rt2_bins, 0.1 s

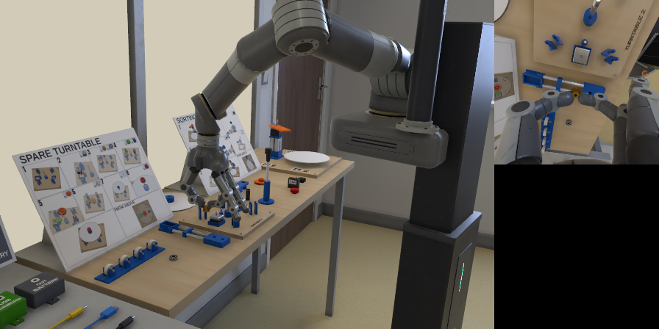R 447 293 889, 1 1 -100, -93 -37 -1, 6, tips 0 -17 159, 30 105 172, 0 12 160, -30 99 175. Base. Camera -430 1189 1356, 61 -75 -27, -77 -64 3

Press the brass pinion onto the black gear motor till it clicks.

0 131 115 128 128 128 121 255 128 128 128 128 128 128 128 128 128 128 128 128 128 128 128
